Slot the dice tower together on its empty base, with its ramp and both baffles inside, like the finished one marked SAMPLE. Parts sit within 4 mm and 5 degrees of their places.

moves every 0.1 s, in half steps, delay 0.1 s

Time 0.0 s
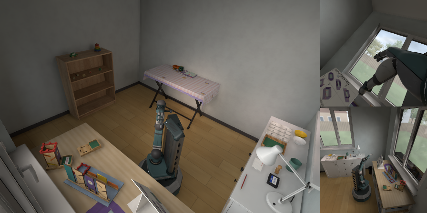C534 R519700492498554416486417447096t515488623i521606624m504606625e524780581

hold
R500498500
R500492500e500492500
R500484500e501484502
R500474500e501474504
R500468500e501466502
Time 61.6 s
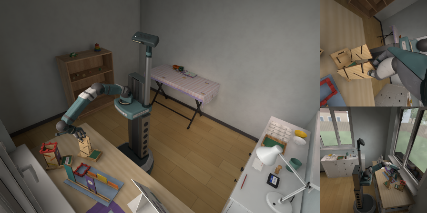C534 R366759502531595491518503598001t514538624i520553626m504555625e393672545

R475534519513520506500
R491534506
R500522500
hold
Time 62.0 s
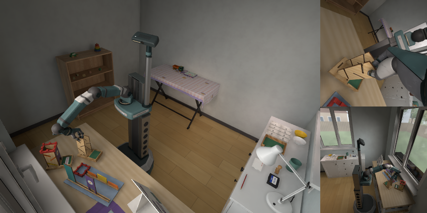C534 R361765505527596495530496595001t514538624i520553626m504555625e390677544

hold
hold
hold
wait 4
R501500504
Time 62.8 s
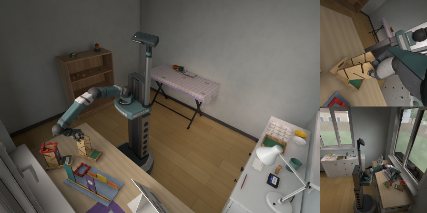C534 R361766505527596495530496595001t514538624i520553626m504555625e390677544

R504502505
R505502507
R505502507
R504502505
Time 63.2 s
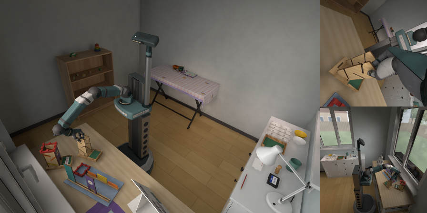C534 R362767506527596495530496595001t514538624i520553626m504555625e390676544

R501504502
hold
Rt501513496i500490496m500495497
hold
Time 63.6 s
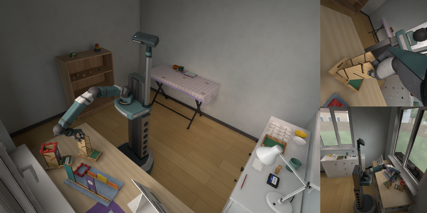C534 R362767507527596495530496595001t514538624i521553626m504555625e390676544

R500500500
R500508500
R500512500
R500510500
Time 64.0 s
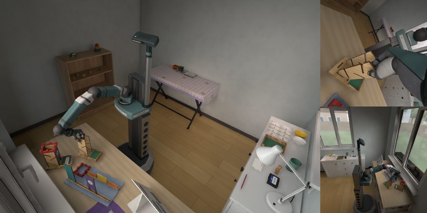C534 R362768507527596495530496595001t514538624i521553625m504555624e390676544

hold
hold
hold
R500496500
R500488500
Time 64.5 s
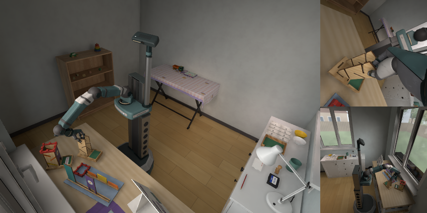C534 R362768507527596495530496595001t513538624i521553625m504555624e390677544

R500488500
hold
hold
hold
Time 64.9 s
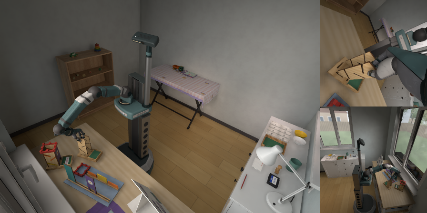C534 R362767507527596495530496595001t513537624i521553625m504555624e390676544

hold
Rt503514495i499492496m500496498
hold
hold
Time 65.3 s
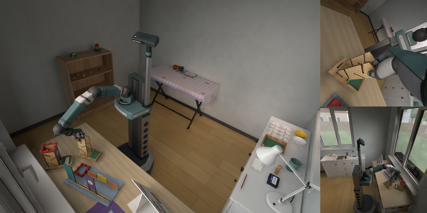C534 R362767507527596495530496595001t514538624i521553625m504555624e390676544

hold
R508500493503502503500
R513500484506506509500
R512498487
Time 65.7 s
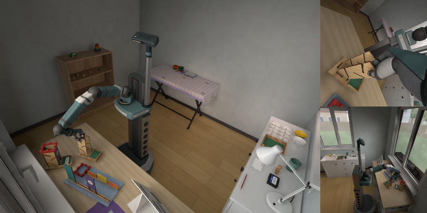C534 R363767505525597497532495595001t514538624i521554625m504555624e391676543

hold
hold
R498500501
hold
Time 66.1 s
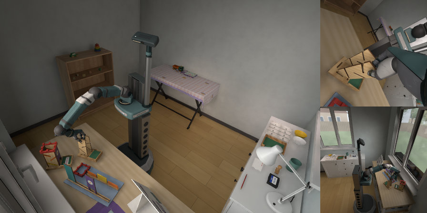C534 R364766505523597497533495594001t514538624i521554625m504555624e392676543

hold
hold
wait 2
R499500498
R497502497
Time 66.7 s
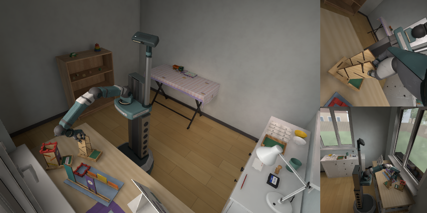C534 R364767504523597497532495594001t514538624i521554625m504555624e392676543

R497504499
R500508500
R500512500
R500516500
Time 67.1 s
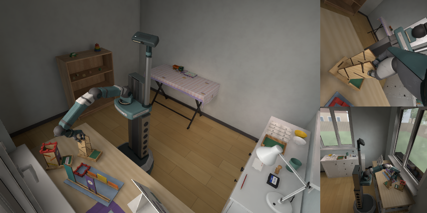C534 R364768504523597497532495594001t514538624i521554625m504555624e391678543

R500512500
hold
hold
R500502500
R500496500
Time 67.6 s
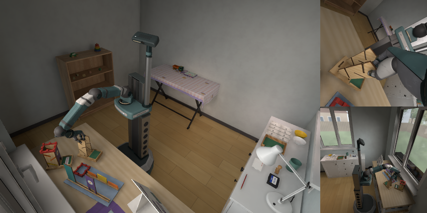C534 R364769504523597497532495594001t514538624i521553625m504555624e391678542

R500492500
R500488500
hold
R500496500
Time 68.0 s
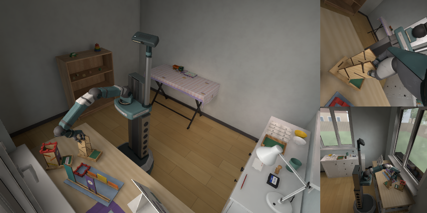C534 R364767504523597497533495594001t514538624i521553625m504555624e391677543

hold
hold
hold
hold
hold
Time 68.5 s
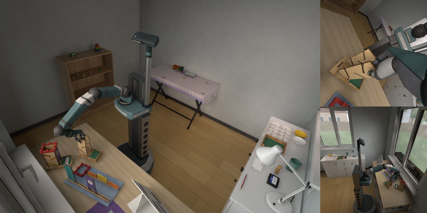C534 R363767504523597497533495594001t514538624i521553625m504555624e391677543

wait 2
R499500503
R500502504
R499504503
R499506503
R500512500
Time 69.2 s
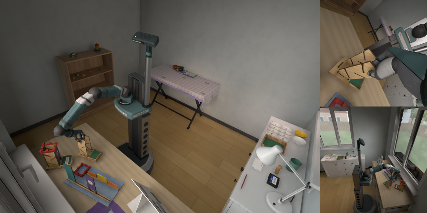C534 R363768504524597497533495594001t514538624i521553625m504555624e391677543

R500516500
R500512500
hold
hold
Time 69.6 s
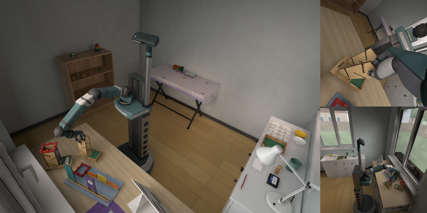C534 R363770505524597497533495594001t514538624i521553625m504555624e391678543

R491506506500502500500
R485512510500504500500
R487518510500504500500t504514495i500491497m500496499
R493520505
R500518500
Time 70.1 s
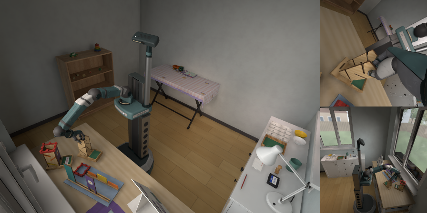C534 R361772506524597496535495594001t514538624i522553625m504555625e389680543

R502516499
R500512500
hold
R499504498
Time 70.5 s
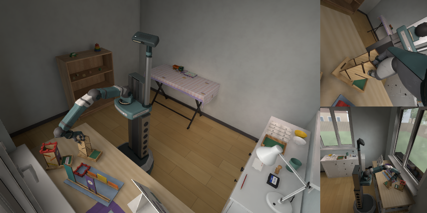C534 R361773506524597496535495594001t514538624i522553625m504556625e389681543

R500502500t503510497i499494498m500496499
R500502500t501504499i499498499m500499499
Rt500499500i500501500m500501500
Rt500497500i500503500m500503500
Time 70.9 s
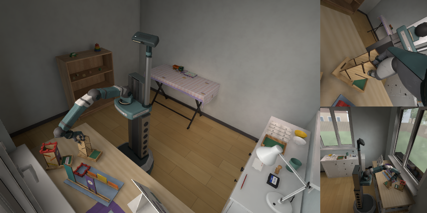C534 R361773506523597496535495594003t514537624i522554625m503556625e389681543

Rt500495500i501505500m500505500
Rt501489500i500513500m500510500
Rt501492500i499510500m501508500
hold
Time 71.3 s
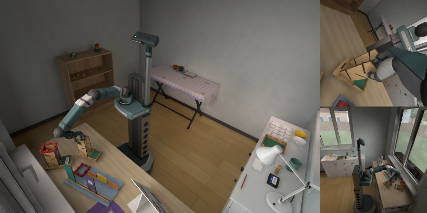C534 R361773506524597496535495594021t514529624i522565625m504565625e389681543

hold
hold
R500498500
hold
hold
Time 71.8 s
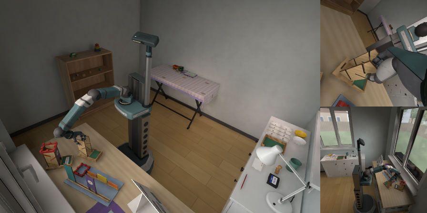C534 R361773506523597496535495594024t515527624i522567625m504567625e389681543

hold
R500478500
R500454500497498499500t500504500i500495500m500495500
R498434494488488496500
R496432489477476490500t500504500i500495500m500495500
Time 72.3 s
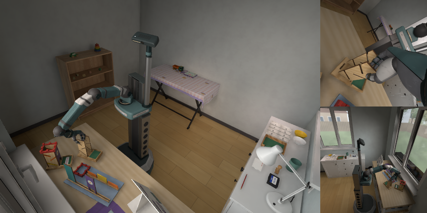C534 R361769506524597496534496594023t515528624i522566625m504566625e390678544

R495444483468462485500t500503500i500494500m500495500
R496464480463452483500t500503500i500495500m500495500
R497478477460446482500t500503500i500494500m500495500
R497486477461444483500t500503500i500494500m500495500
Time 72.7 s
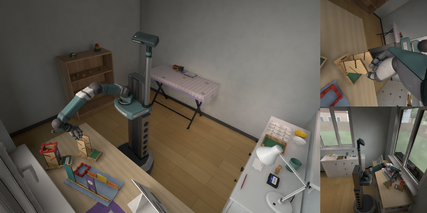C534 R361757502538591482506517598010t515533624i522558626m504558625e392666548

R498492479464442484500t500504500i500494500m500495500
R500498478465442488500i500495500m500495500
R502506478466440490500t500504500
R503512480468438491500t500504500
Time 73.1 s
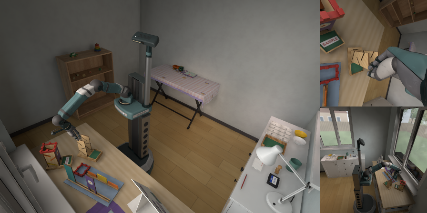C534 R361755497555581479470543585000t515537624i522552626m504552626e393663550

R504516479470438490500t500504500
R505518481472438494500t500504501m500499500
R508522482473436496500t500501500i499498499
R510524481474436495500t501505498i499496498m500498499
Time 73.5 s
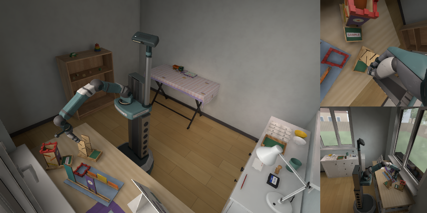C534 R363758493567573490441561554000t515540625i522551626m504551626e394662550

R510528481475434497500t501506497i499495498m500498499
R510532483476434499500t500504498i500497499m500499499
R514532486478434500500
R517534484481434501500
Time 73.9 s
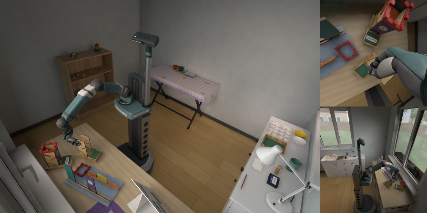C534 R365764490568572511427568511000t515541624i521551626m504550625e396663548

R517536484482434503500
R518538486481434506500
R522536489481434507500
R522536489483434507500
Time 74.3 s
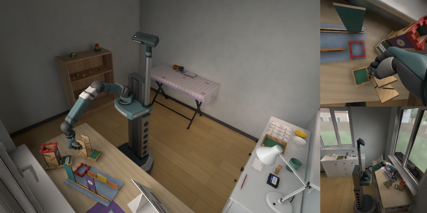C534 R369772488556576531431564467000t515541624i521551626m504550625e398664546

R522538491486434508500
R525540492485434510500
R527538493486432512500
R528538495486432514500
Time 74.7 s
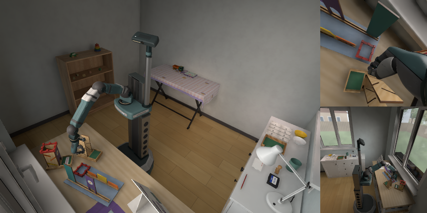C534 R373781486532583545452555432000t515541624i521551626m504550625e401664544

R529540497488434513500
R530538499487434516500
R532538500488434518500
R534538504489436520500
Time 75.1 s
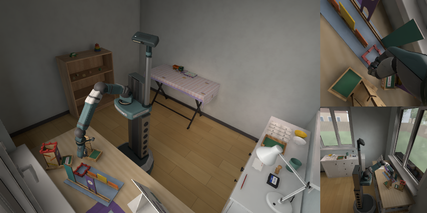C534 R378789486500589545485544412000t515541624i521551626m504550625e405664542

R533538506489438520500
R531540507489442522500
R525552507492458516500
R516564507496474510500
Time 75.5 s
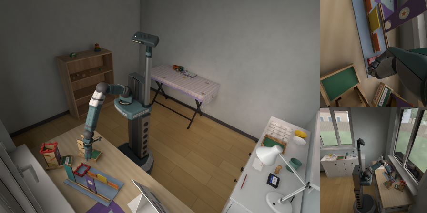C534 R383797486470590532518538409000t515541624i521551626m504550625e408666539

R509562505
R504550505
R501528504
R501510502
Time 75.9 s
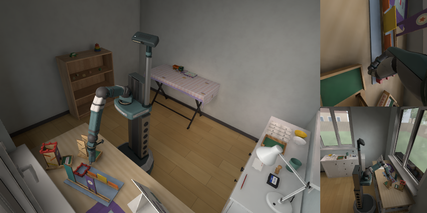C534 R384809488466590528524537410000t515541624i521551626m504550625e408673536

hold
hold
R500500500
R500502500
R503512503500498500500
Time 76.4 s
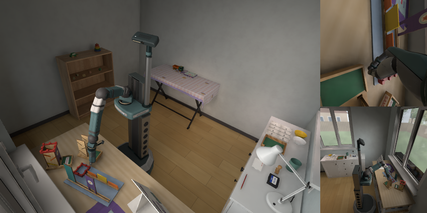C534 R384809488466590528524537410000t515541624i521551626m504550625e408673536

R510522509
R522518523500498500500
R533508539500496500500
R537500550t502505499i499496499m500499500
